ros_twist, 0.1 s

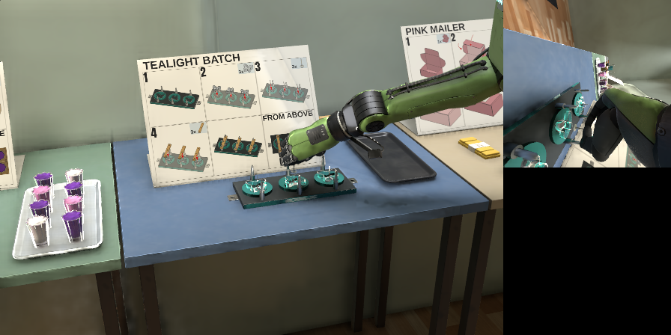R 424 -416 68, 42 -60 -69, 83 56 2, 0, tips 18 39 107, 19 51 108, 6 43 73, -10 40 65. Base. Camera 340 800 648, 13 -89 -44, -99 -13 -3

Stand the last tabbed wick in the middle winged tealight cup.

twist: {linear: {x: 0.002, y: 0.004, z: -0.034}, angular: {x: -0.03, y: 0.03, z: -0.03}}
gripper: {position: 0.000}
thumb: {thumb_x: 0.000, thumb_y: 0.000, thumb_z: 0.000}
index: {index_x: 0.000, index_y: 0.000, index_z: 0.000}
middle: {middle_x: 0.000, middle_y: 0.000, middle_z: 0.000}
ring: {ring_x: 0.000, ring_y: 0.000, ring_z: 0.000}
cmd_vel: {linear: {x: 0.000, y: 0.000}, angular: {z: 0.00}}
